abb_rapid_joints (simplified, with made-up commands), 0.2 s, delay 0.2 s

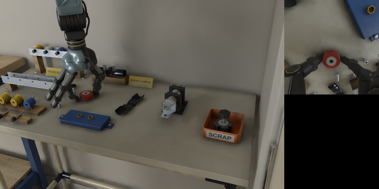R joints 1 45 42 113 -47 40 -108, 575 312 24, 0 0 -100, -100 2 0, 53, tips 0 -39 176, 30 124 157, 0 37 178, -30 125 157. Torso joints 515. Camera 272 -558 500, 46 74 -49, 83 -56 -6
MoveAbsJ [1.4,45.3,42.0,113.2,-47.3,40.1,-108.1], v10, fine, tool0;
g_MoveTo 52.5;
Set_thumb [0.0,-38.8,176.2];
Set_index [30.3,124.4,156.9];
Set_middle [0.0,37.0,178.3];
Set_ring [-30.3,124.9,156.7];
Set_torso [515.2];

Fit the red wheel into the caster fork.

MoveAbsJ [1.3,45.3,41.9,113.2,-47.4,40.0,-108.0], v10, fine, tool0;
g_MoveTo 28.9;
Set_thumb [0.0,-17.3,170.4];
Set_index [30.3,117.3,163.0];
Set_middle [0.0,5.3,168.6];
Set_ring [-30.3,117.7,162.9];
